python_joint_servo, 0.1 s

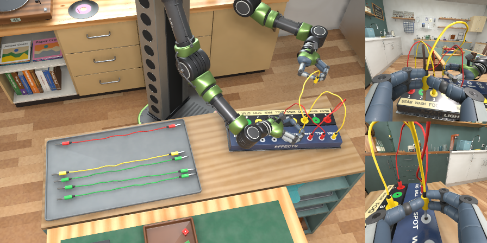R joints 10 20 53 82 -82 -14, 691 -126 100, 82 55 -17, 57 -82 7, 4, tips 0 -12 126, 12 8 131, -12 9 131. L joints 6 10 79 85 -91 0, 630 62 195, 71 -70 -8, -70 -71 -4, 3, tips 0 9 126, 12 -10 130, -12 -12 131. Torso joints 635. Base. Camera 823 -1044 1269, -37 46 -81, 78 62 0
right.servo_j([0.183, 0.341, 0.916, 1.427, -1.436, -0.242])
right.gripper.move(0.004)
right.move_thumb(0.000, -0.012, 0.126)
right.move_index(0.012, 0.008, 0.131)
right.move_middle(-0.012, 0.009, 0.131)
left.servo_j([0.108, 0.168, 1.380, 1.480, -1.586, -0.005])
left.gripper.move(0.003)
left.move_thumb(0.000, 0.009, 0.126)
left.move_index(0.012, -0.010, 0.130)
left.move_middle(-0.012, -0.012, 0.131)
torso.move(0.635)
base.move(0.000, 0.000, 0.000)

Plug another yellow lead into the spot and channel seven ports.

right.servo_j([0.183, 0.353, 0.876, 1.426, -1.432, -0.266])
right.gripper.move(0.000)
right.move_thumb(0.000, 0.000, 0.119)
right.move_index(0.012, -0.005, 0.122)
right.move_middle(-0.012, -0.005, 0.122)
left.gripper.move(0.000)
left.move_thumb(0.000, -0.008, 0.113)
left.move_index(0.012, 0.005, 0.120)
left.move_middle(-0.012, 0.005, 0.120)
base.move(0.000, 0.000, 0.001)
